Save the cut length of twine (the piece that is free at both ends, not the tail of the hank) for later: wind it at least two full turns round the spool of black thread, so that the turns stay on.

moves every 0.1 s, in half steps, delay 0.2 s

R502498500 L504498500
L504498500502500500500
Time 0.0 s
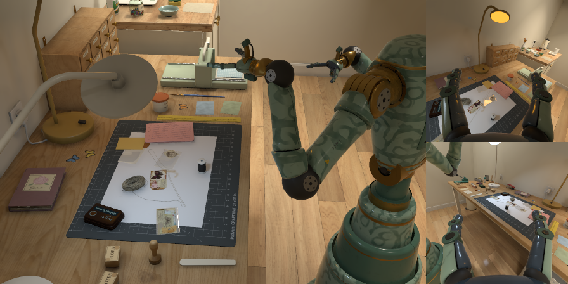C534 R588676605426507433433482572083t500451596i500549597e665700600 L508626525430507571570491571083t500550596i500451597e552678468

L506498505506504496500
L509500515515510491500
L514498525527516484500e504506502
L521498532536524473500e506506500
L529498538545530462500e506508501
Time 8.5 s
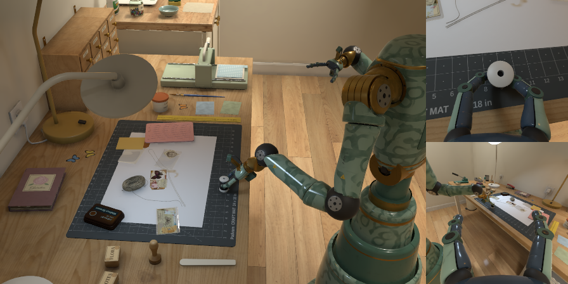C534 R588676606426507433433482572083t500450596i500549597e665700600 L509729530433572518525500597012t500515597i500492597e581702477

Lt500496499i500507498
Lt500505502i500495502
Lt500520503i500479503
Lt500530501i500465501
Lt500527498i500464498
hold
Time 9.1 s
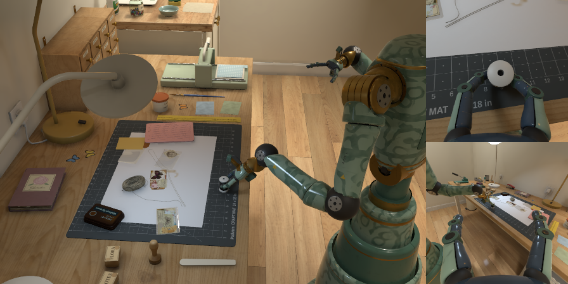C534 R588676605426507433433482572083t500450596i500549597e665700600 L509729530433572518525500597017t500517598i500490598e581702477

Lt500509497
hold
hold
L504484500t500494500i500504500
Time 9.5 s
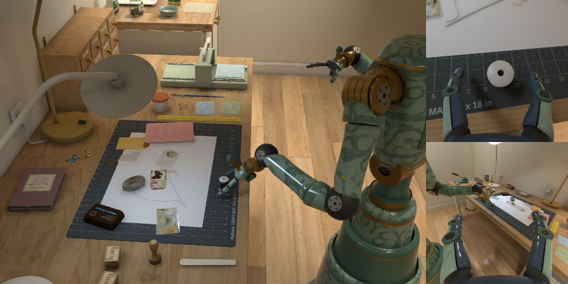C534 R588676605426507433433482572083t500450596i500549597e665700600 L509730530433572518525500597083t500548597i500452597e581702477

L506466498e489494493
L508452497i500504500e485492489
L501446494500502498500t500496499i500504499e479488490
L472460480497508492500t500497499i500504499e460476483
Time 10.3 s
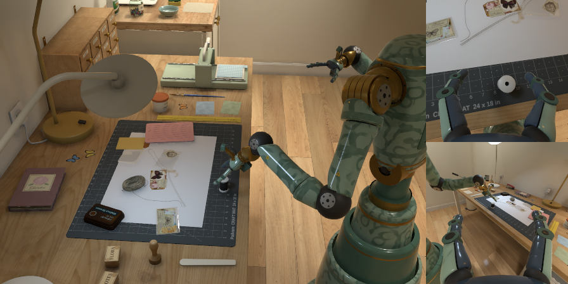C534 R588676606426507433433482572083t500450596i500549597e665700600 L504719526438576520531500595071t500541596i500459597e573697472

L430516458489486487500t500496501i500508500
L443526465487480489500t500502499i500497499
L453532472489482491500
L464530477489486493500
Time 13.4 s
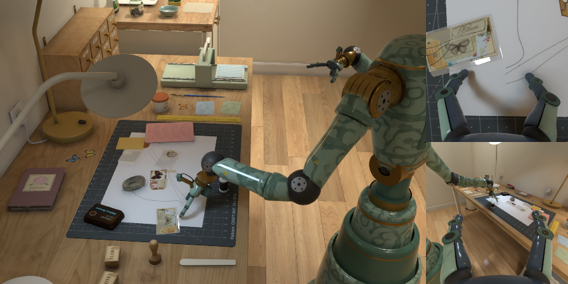C534 R588676605426507433433482572083t500450596i500549597e666700600 L481733509452588501517508598071t500541595i500460596e556691478

L526504498e511500487
L526504496
L526504496
L526504498
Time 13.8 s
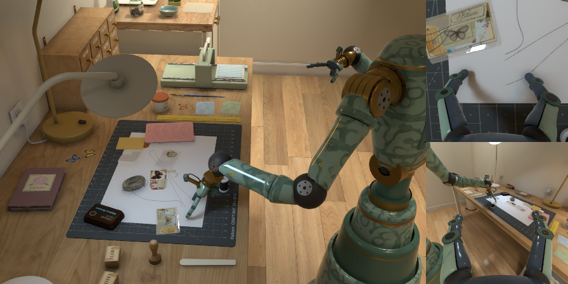C534 R588676605426507433433482572083t500450596i500549597e666700600 L486733509452588501517509598070t500541595i500460596e559692475

L526504498t500499501
L526506498
L524506496
L520506496
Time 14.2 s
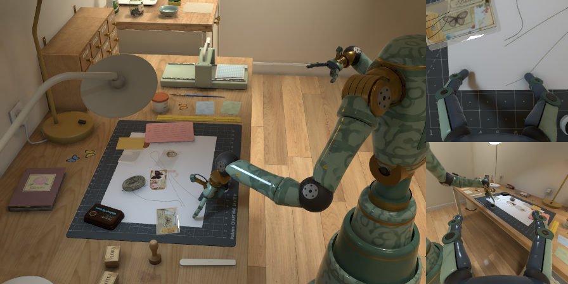C534 R588676605426507433433482572083t500450596i500549597e666700600 L490733509452588501517508598070t500540595i500460596e563692473

L516506497
L512506497
L512506499t500500501
L512506499
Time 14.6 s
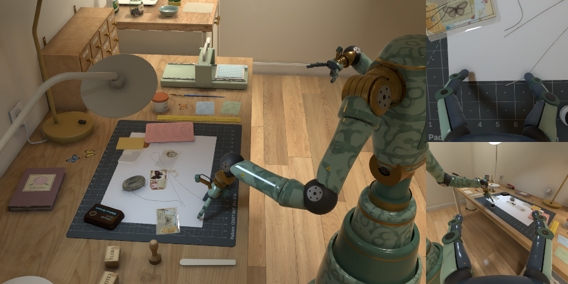C534 R588676605426507433433482572083t500450596i500549597e665700600 L493733508452588501517508598070t500540595i500460596e565693471

L510506497
L510508497t500501500
L512508497
L512508497
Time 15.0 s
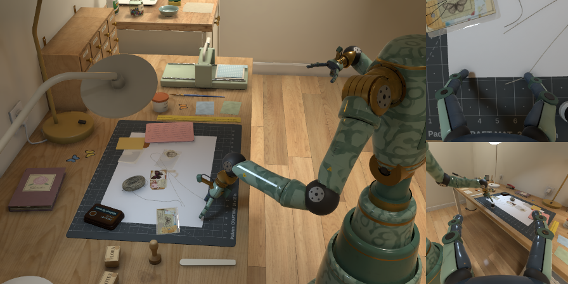C534 R588676605426507433433482572083t500450596i500549597e665700600 L494733508452588501517508598069t500540596i500460596e566693471

L512506497t500501500
L512506497
L512506499
L514506499
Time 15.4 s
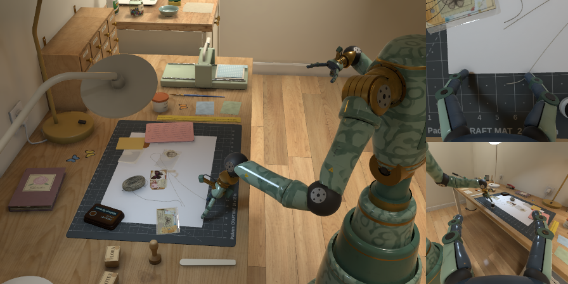C534 R588676605426507433433482572083t500450596i500549597e665700600 L496733508452588501517508598070t500541596i500460596e567693470

L518506499
L520506496
L522506496
L524506498
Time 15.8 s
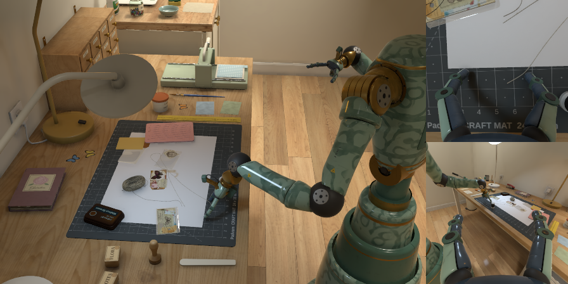C534 R588676605426507433433482572083t500450596i500549597e665700600 L498733508452588501517508598070t500541596i500460596e569693470

L526506496
L528506496e513498489
L528506496t500499500
L526506496
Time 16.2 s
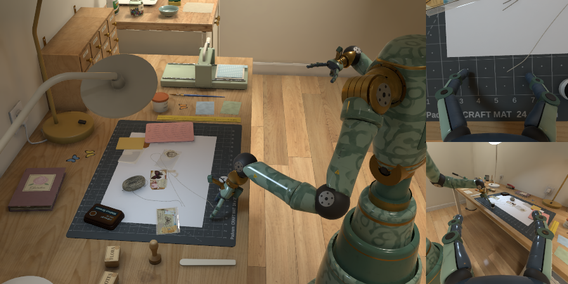C534 R588676605426507433433482572083t500450596i500549597e665700600 L502733508452588501517508598071t500542595i500460596e572694468

L526506498
L526506498
L526506496
L528506496t500498501
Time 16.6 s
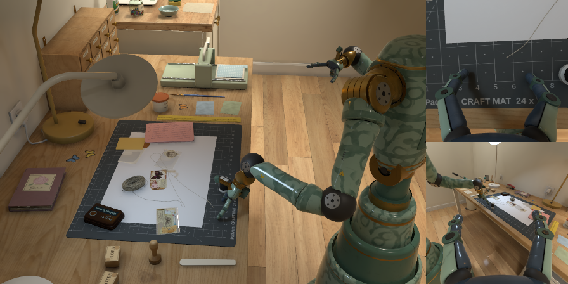C534 R588676605426507433433482572083t500450596i500549597e665700600 L507733508452588501517508598071t500542595i500460596e575693466

L528506496
L526506498
L526506496
L524506496
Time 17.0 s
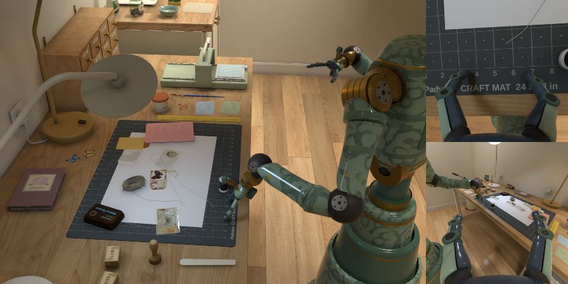C534 R588676605426507433433482572083t500450596i500549597e665700600 L512733507452588501517508598070t500541595i500460596e579693465

L520506496
L516506497
L514506497
L512506497
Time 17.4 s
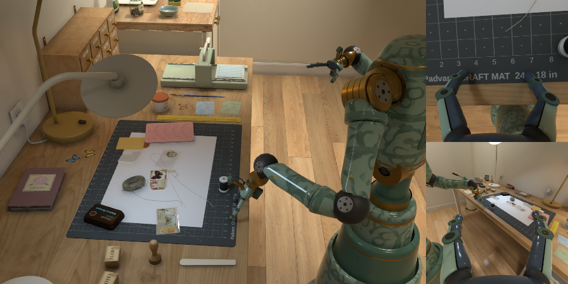C534 R588676605426507433433482572083t500450596i500549597e665700600 L516733507452588501517508598070t500540595i500460596e582694464

L510506497
L510508497
L510508497
L512510497
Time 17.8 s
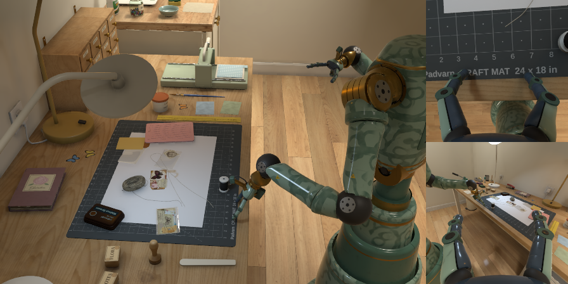C534 R588676605426507433433482572083t500450596i500549597e665700600 L517733507452588501517508598069t500540595i500460596e584694463

L512510497t500500501
L508506497
L510506497
L512506497
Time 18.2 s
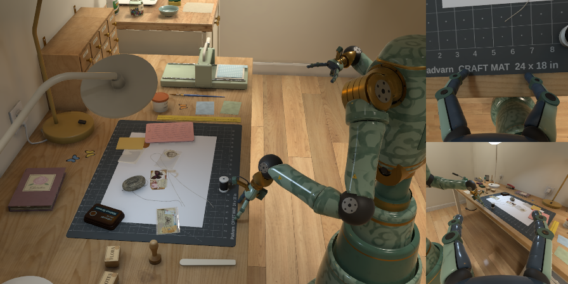C534 R588676605426507433433482572083t500450596i500549597e665700600 L518734507452588501517508598070t500540596i500460596e585694463

L512506497
L514506497t500501500e504496496
L516506497e504496496
hold
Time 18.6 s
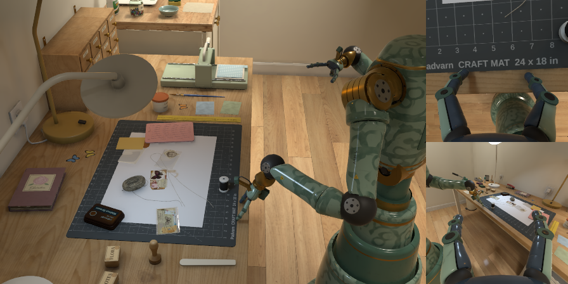C534 R588676605426507433433482572083t500450596i500549597e665700600 L520734507452588501517508598070t500541596i500460596e586694463

hold
hold
L500498498
L494488499
L476482502t500499500
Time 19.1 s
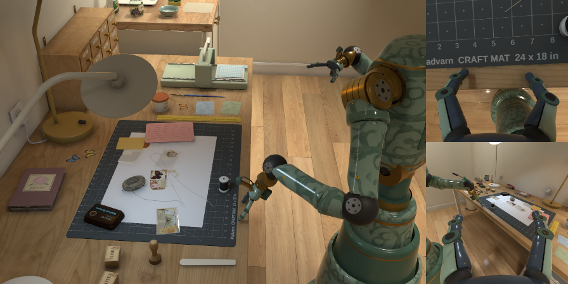C534 R588676605426507433433482572083t500450596i500549597e665700600 L521734506452588501517508598071t500541596i500460596e587693462

L460480503
L444484503
L436490503
L436494503e445494517
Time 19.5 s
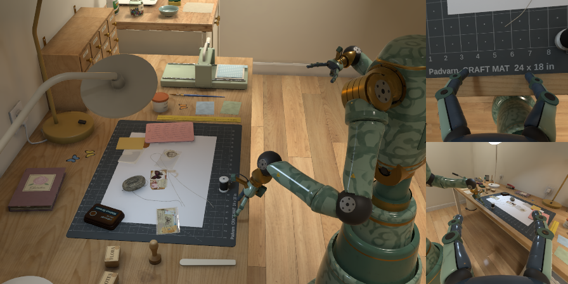C534 R588676605426507433433482572083t500450596i500549597e665700600 L516731507453588500517509598070t500541596i500460596e582693463

L440498503e449492518
L450502502e459494519
L460506501498500500500
L470506501
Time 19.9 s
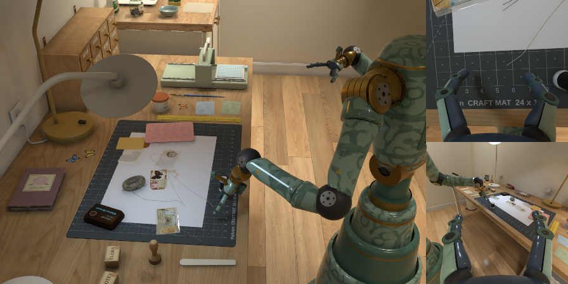C534 R588676605426507433433482572083t500450596i500549597e665700600 L502730508453588500518510598070t500541596i500460596e571692466

L478504502
hold
L498498500
hold
